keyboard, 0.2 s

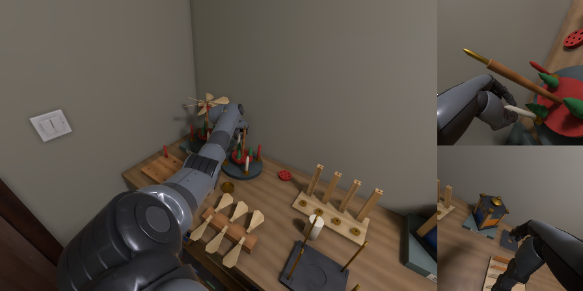R 554 322 0, 0 100 0, 81 0 59, 96, tips 17 -13 122, 29 106 123, 6 107 125, -18 107 121. L 100 535 809, -1 94 34, -88 15 -45, 0, tips 16 -34 123, 24 -58 125, 6 -44 66, -13 -42 58. Base. Head 54 36. Camera 1471, 0 59 81, 100 0 0

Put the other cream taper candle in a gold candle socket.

L> f6
